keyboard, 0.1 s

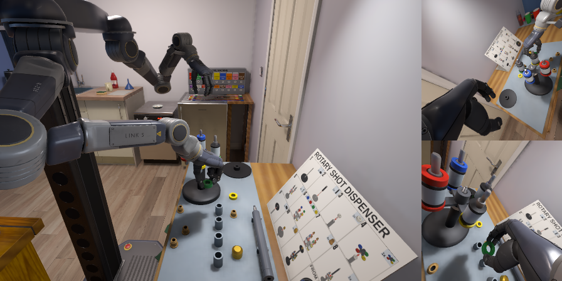R -10 404 565, 0 100 0, 83 0 55, 25, tips 15 26 124, 24 66 125, 6 66 125, -10 41 57, -21 40 52. L -41 192 938, 0 100 0, -80 0 59, 44, tips 15 -17 124, 24 -76 125, 6 -76 125, -10 -40 66, -22 -39 59. Base. Camera 565, 0 42 91, 100 0 0

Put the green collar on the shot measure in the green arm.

R> d5 r20 w10 x15
